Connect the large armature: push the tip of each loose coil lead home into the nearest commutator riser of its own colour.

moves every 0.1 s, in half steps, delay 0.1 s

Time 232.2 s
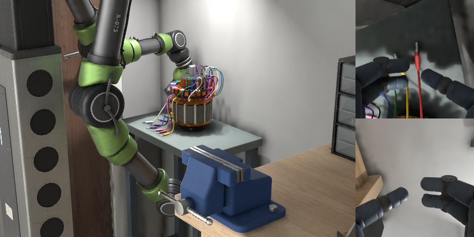C519 R548674612577500564436499577014t500484630i512515631m488515631e453601565 L499665764479598494596521518014t500516630i512486631m488486631e438596699

L500498500
L501498502
L501498502
hold
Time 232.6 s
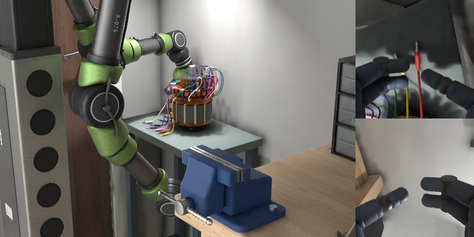C519 R548674612577500564436499577014t500484630i512515631m488515631e453601565 L500665764479598495596521518014t500516630i512486631m488486631e438596699

hold
hold
L498514494489496493500t500498499i500501499m500501499
L497530492480492486500t500496498i500503499m500503499
L495538493481492488500t500498499i500501499m500501499
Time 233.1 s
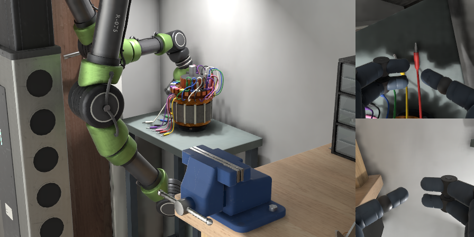C519 R548674612577500564436499577014t500484630i512515631m488515631e453601565 L500665764480598494596521518014t500516630i512486631m488486631e438596700

L496534495t500500501i500500501m500500501
L499522498t500501501i500499501m500499501
L499514498
hold
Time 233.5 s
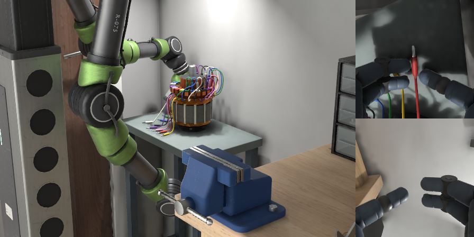C519 R548673612577500564436500577014t500484630i512515631m488515631e453601565 L499672763486598484596517520011t500514629i512487631m488487631e438595702

L499502498
hold
Lt500501501
hold
